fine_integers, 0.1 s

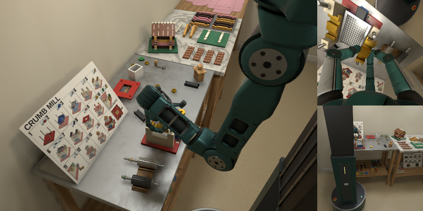R 363 -125 994, 0 -4 -100, -5 100 -4, 15, tips 0 -34 152, 5 3 153, -6 4 153. Base. Camera 130 437 1700, 28 -67 -69, -92 -38 0
36333,-12518,99373,-722,31382,-614,1462,0,-3401,15188,489,282,15331,-620,358,15297,0,0,0

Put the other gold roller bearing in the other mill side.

36281,-12661,99183,-589,31467,-664,1818,0,-2261,14859,-1364,-791,14046,1077,-683,14046,17,0,0
